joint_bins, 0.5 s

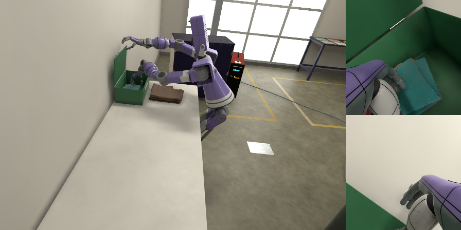R joints 127 33 -98 61 54 2 44, 797 -116 409, 73 39 -56, 49 27 83, 50, tips 15 15 124, 21 79 125, 4 79 125, -12 80 122. L joints 96 0 -62 54 33 -82 55, 651 -33 92, -16 -3 -99, -98 -15 16, 56, tips 15 -11 124, 21 -82 125, 4 -82 126, -12 -82 121. Torso joints 418. Base. Camera 24 1763 991, 12 -83 -54, -98 -20 9

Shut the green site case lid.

129 128 128 128 128 128 128 131 128 128 128 128 128 128 128 128 128 128 128 128 136 134 121 141 125 127 137 149 128 128 128 128 128 128 128 128 128 128 128 128 127 128 128 128
